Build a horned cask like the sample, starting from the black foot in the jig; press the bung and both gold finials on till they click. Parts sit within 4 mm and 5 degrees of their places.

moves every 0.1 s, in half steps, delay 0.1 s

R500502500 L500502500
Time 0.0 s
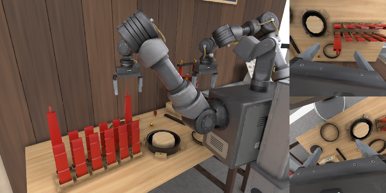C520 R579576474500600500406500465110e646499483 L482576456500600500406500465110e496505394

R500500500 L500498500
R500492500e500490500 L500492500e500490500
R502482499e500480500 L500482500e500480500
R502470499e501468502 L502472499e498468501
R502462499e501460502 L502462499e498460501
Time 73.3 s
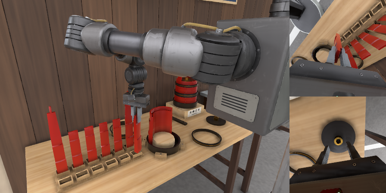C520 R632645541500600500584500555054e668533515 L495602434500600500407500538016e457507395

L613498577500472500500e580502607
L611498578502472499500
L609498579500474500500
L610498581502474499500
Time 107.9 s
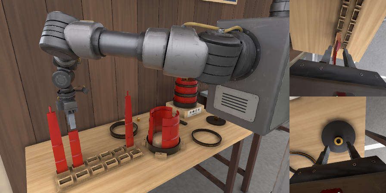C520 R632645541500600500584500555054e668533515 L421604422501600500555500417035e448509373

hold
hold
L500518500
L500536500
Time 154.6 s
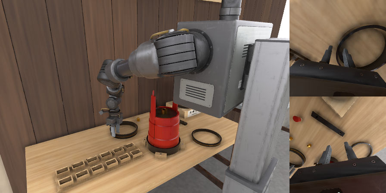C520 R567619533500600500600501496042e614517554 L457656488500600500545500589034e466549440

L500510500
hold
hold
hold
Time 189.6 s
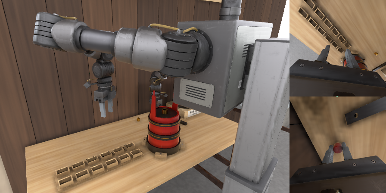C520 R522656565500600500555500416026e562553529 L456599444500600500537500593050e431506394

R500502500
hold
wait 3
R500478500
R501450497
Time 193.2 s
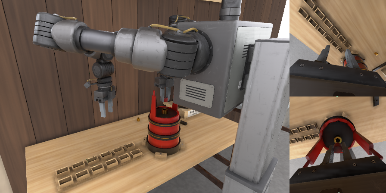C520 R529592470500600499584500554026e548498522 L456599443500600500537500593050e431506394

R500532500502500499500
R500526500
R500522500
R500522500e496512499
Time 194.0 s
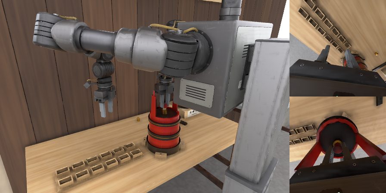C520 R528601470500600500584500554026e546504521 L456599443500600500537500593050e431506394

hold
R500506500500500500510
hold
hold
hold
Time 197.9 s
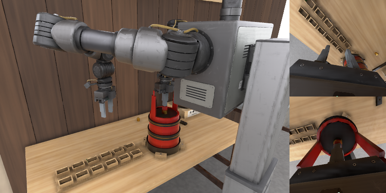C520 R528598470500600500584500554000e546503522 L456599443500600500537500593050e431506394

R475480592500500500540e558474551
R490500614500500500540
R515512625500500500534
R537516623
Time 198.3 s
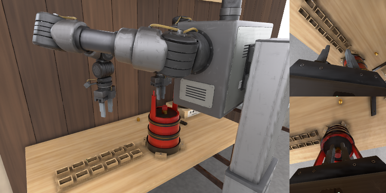C520 R524594486500600500584500554026e556499530 L456598443500600500537500593050e431506394

R560514615
R574514607
R581512596e611504551
R579512584e603502539
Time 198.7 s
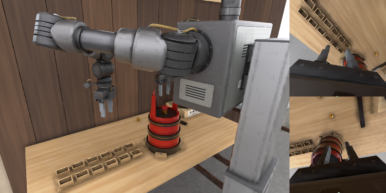C520 R533597509500600500584500554046e576501543 L456599444500600500537500593050e431506394

R562510564e585502530
R544508545e560504519
R522506524e530500507
Re511498503
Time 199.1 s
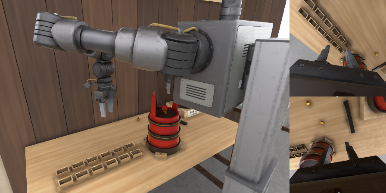C520 R546598523500600500584500554046e593502550 L456599444500600500537500593050e431506394

hold
hold
hold
hold
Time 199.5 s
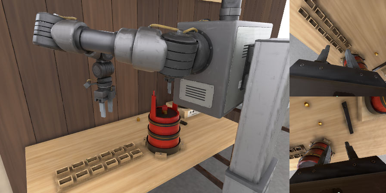C520 R547598524500600500584500554046e594501550 L456599443500600500537500593050e431506394

hold
R499508498 L500510500
R499520498e501520502 L500522500e500520500
R500536500e503536501 L500536500e499536498
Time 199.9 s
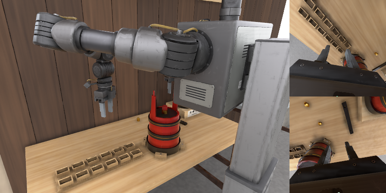C520 R547599524500600500584500554046e594502550 L456599444500600500537500593050e431506394

R503550501e504550501 L500548500e499550498
R501558502e501554502 L500558500e500554500
R500562500e498556501 L500562500e498556501
R499558498e498554501 L500558500e500554500
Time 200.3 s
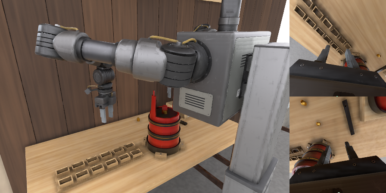C520 R547607524500600500584500554046e594510550 L456608444500600500537500593050e431515394

R499552498e500550500 L500552500e500550500
R500550500e502550499 L500550500e500550500
R500552500e502550499 L502552499e500550500
R500550500e502548499 L500550500e499548498
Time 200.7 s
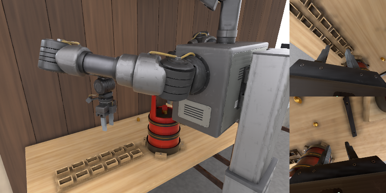C520 R547618524500600500584500554046e594521550 L456618444500600500537500593050e431525394

R500552500e500550500 L500552500e500550500
R500552500e502550499 L500552500e499550498
R500552500e502550499 L500552500e500550500
R500548500e502546499 L500548500e499548498
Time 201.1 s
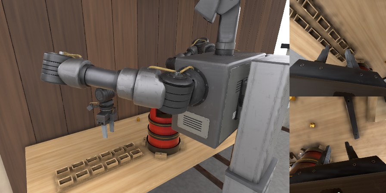C520 R547628524500600500584500554046e594531550 L456628444500600500537500593050e431535394

R500538500e504540499 L500538500e501540497
R502526499 L500524500e502524499
L501512497e499512498
hold
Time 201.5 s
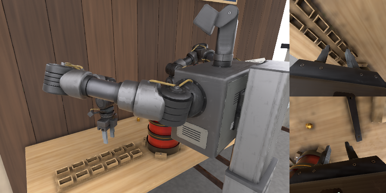C520 R547636524500600500584500554046e594539550 L456636444500600500537500593050e431543394

hold
L500504500
hold
hold
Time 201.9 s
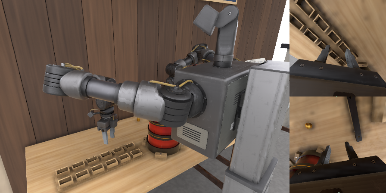C520 R547636524500600500584500554046e594539550 L456636443500600500537500593050e431543394

R506508511500498500500 L500502500
R513516527500494500500
R522528550498490501500
R533540569498488501500
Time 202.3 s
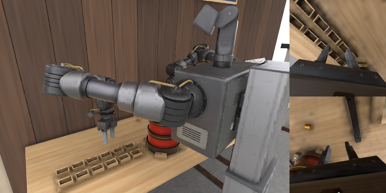C520 R548637526500600500583499556046e596540551 L456636443500600500537500593050e431543394

R538544580500486500500
R538544580501486502500
R531536566501488502500
R524528549500492500500
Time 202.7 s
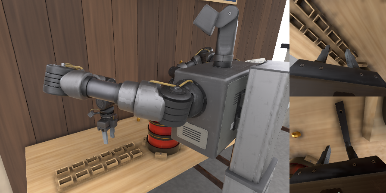C520 R555644540500600499578500563046e606545553 L456636444500600500537500593050e431543394

R513516527
R506508511
hold
R500502500
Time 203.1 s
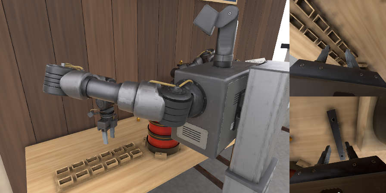C520 R558648547500600499575500566046e610548554 L456636443500600500537500593050e431543394

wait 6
R499502498
hold
hold
hold
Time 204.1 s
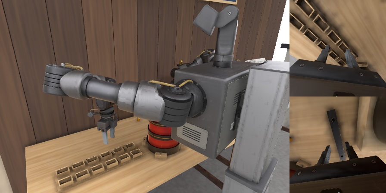C520 R558648547500600500575500566046e610548554 L456636443500600500537500593050e431543394

R500516500e494502500
R502532499
R503546501500498500500
R503552501e499542503
R501548502e501544504
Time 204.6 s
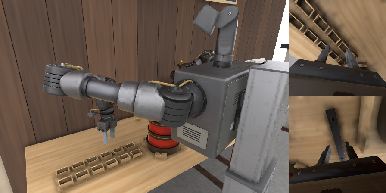C520 R558653547500600499575500566046e608550554 L456636443500600500537500593050e431543394

R502538499e503540501
R500520500503500501500e501520502
hold
R500502500
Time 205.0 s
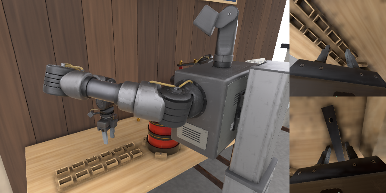C520 R558660547500600500575500566046e608557554 L456636443500600500537500593050e431543394

R500502500
R500502500500500500460
R500502500500500500460
R500502500500500500460
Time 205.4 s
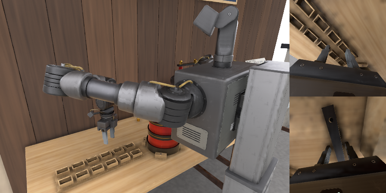C520 R558660547500600500575500566043e608557554 L456636443500600500537500593050e431543394

R500502500500500500464
hold
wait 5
R500476500
R500448500
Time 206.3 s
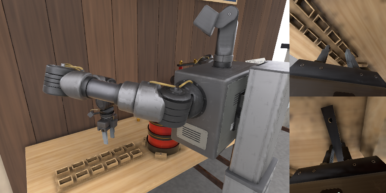C520 R558660547500600500575500566025e608557554 L456636443500600500537500593050e431543394

R500412500
R501390497
R500372500e523418493
R500368500e522414489
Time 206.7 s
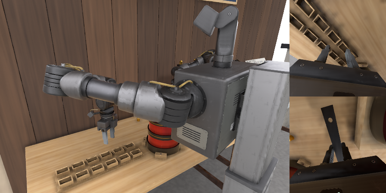C520 R558642547499600501575500566025e612548554 L456636443500600500537500593050e431543394

R500364500e517402482
R499364498e516400476
R499364496e512392467
R499366492499496498500e508394460
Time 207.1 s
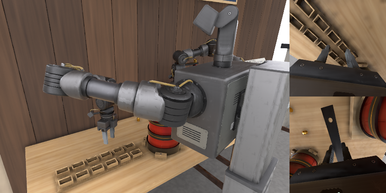C520 R558615547499600500575500566025e616530551 L456636443500600500537500593050e431543394

R496366480499490498500e508390451
R491370465500484500500e503400449
R487380445500476500500e498400442
R481392428498468501500e493408439
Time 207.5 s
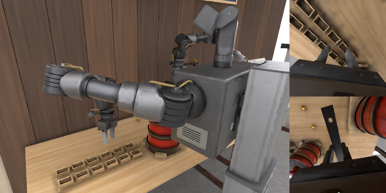C520 R557589543499600501570500572025e618510542 L456636443500600500537500593050e431543394

R477410407497458499500
R474430393499450498500
R470448379500444500500
R466464374498442501500
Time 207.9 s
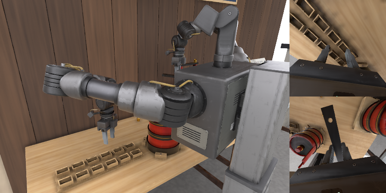C520 R553572524500600501546499589025e616494531 L456636443500600500537500593050e431543394

R466480368498440501500
R466488368498438501500
R466492366498438501500
R463492365498438501500
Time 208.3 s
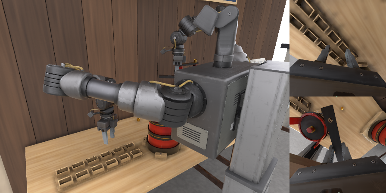C520 R547568499500600501507499600025e607487523 L456636443500600500537500593050e431543394

R463492365498438501500
R464492367498438501500e426472438
R467494370498440501500e428474433
R470496379498446501500e433480435
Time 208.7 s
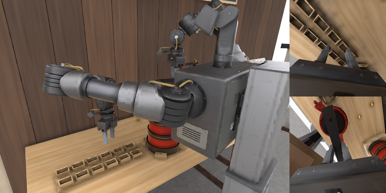C520 R540566473500600501466499594025e594481513 L456636443500600500537500593050e431543394

R477510415498462501500e444496457
R487524452496478501500e458508480
R494524481496490501500
hold
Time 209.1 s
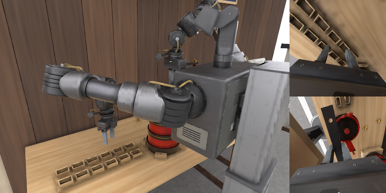C520 R537568458500600501446499584025e583479503 L456636443500600500537500593050e431543394

hold
hold
hold
hold
